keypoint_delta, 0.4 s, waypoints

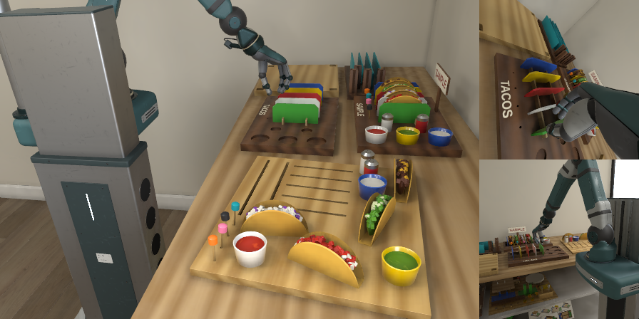R 84 378 1158, 6 99 -16, 93 1 37, 21, tips 15 29 124, 21 65 125, 4 64 125. Base. Camera 495, -3 46 89, 100 6 0

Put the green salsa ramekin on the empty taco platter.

R500500500456500483544500517t500459498i494541498m501481453 B500500500
